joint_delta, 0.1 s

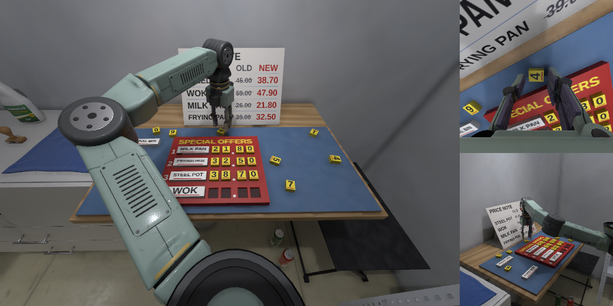R joints -53 109 87 85 71 94 -11, 779 80 61, 1 -1 -100, -38 -92 0, 42. Torso joints 579. Base. Head 4 46. Camera 236 6 460, 69 5 -72, 8 -100 0

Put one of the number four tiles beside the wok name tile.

R499498501503502497502500 B500500500
